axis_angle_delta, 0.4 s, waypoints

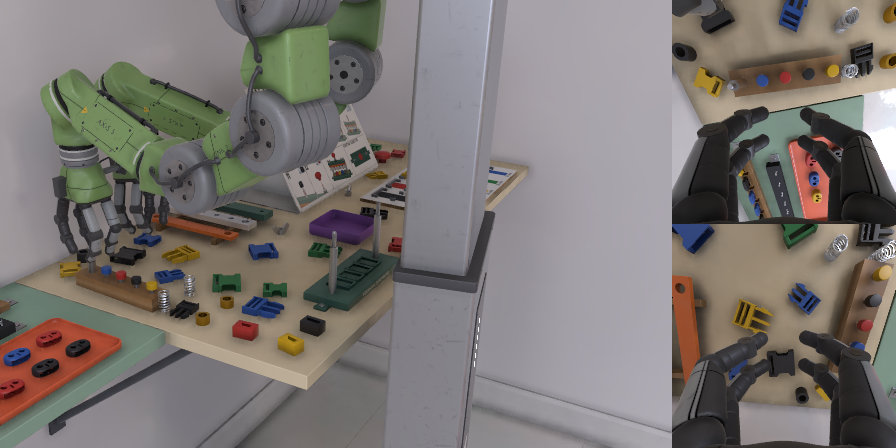R 461 -166 88, -15 2 -99, 9 100 0, 34, tips 18 -25 146, 18 25 147, -18 25 147, -18 -25 147. L 473 8 107, -2 -4 -100, -90 43 0, 34, tips 19 25 147, 18 -25 147, -18 -25 147, -18 25 147. Base. Camera -228 1103 657, 23 -90 -37, -96 -26 4

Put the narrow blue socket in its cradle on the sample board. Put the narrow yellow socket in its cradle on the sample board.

right position: 2.3 -6.1 -1.6; rotation: -0.30 0.21 -0.93 1.1; gripper: 3.5; thumb: 0.0 0.0 0.0; index: 0.0 0.0 0.0; middle: 0.0 0.0 0.0; ring: 0.0 0.0 0.0
left position: 7.4 -7.1 1.5; rotation: -0.30 0.03 0.95 38.2; gripper: 3.4; thumb: 0.0 0.0 0.0; index: 0.0 0.0 0.0; middle: 0.0 0.0 0.0; ring: 0.0 0.0 0.0
